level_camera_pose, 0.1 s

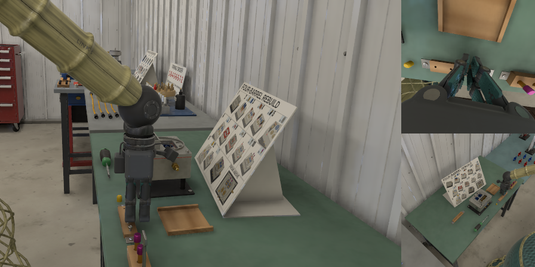R -114 380 751, -1 100 -1, 18 0 -98, 7. Base. Camera 413, 1 26 97, 100 -6 0
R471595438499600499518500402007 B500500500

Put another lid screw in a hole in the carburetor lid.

R471587440499600500510500401000
